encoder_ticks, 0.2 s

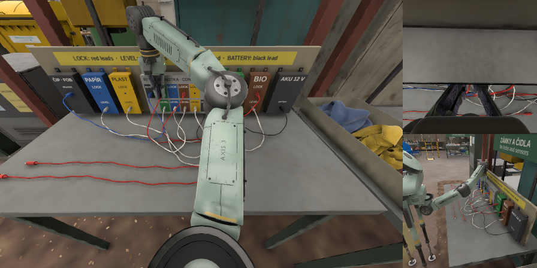R joints 16 116 -80 60 106 -109 48, 797 181 148, 7 -1 -100, 2 -100 1, 12. Torso joints 522. Base. Head 0 42. Camera 239 0 408, 74 0 -67, 0 -100 0
2226,3368,1139,2736,3249,813,2597,12,522,0,0,2048,2049,2525

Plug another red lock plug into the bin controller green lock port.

2224,3367,1136,2730,3238,824,2592,0,522,0,0,2048,2049,2525
